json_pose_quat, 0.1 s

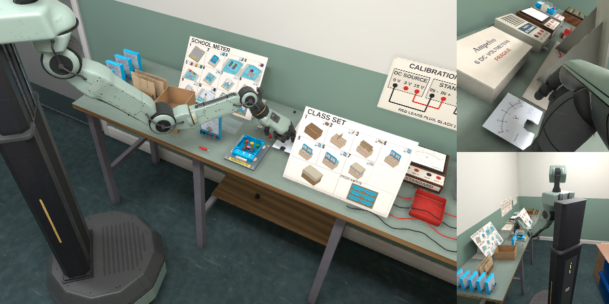R 852 -39 870, 19 18 -97, 77 -64 4, 68, tips 20 -3 148, 20 115 150, 8 52 90, -13 49 80. Base. Camera 282 -1187 1947, 21 70 -68, 96 -26 2
{"arm": {"position": [0.852, -0.039, 0.870], "rotation": [0.039, -0.896, -0.424, -0.126], "gripper": 0.068, "thumb": [0.020, -0.003, 0.148], "index": [0.020, 0.115, 0.150], "middle": [0.008, 0.052, 0.090], "ring": [-0.013, 0.049, 0.080]}, "base": [0.000, 0.000, 0.000]}

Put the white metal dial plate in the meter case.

{"arm": {"position": [0.864, -0.039, 0.859], "thumb": [0.020, -0.003, 0.149], "index": [0.020, 0.116, 0.150]}}
